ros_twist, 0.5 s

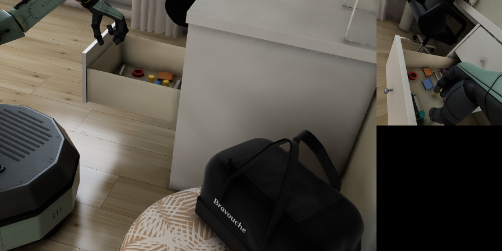R 461 -146 515, -1 -4 -100, 83 -55 1, 36, tips 19 28 148, 31 84 150, 8 83 150, -13 48 80. Camera -809 -1072 1271, 75 34 -58, 48 -87 11

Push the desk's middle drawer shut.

twist: {linear: {x: -0.039, y: 0.168, z: 0.011}, angular: {x: 0.04, y: -0.04, z: -0.53}}
gripper: {position: 0.036}
thumb: {thumb_x: 0.000, thumb_y: 0.000, thumb_z: 0.000}
index: {index_x: 0.000, index_y: 0.000, index_z: 0.000}
middle: {middle_x: 0.000, middle_y: 0.000, middle_z: 0.000}
ring: {ring_x: 0.000, ring_y: 0.000, ring_z: 0.000}
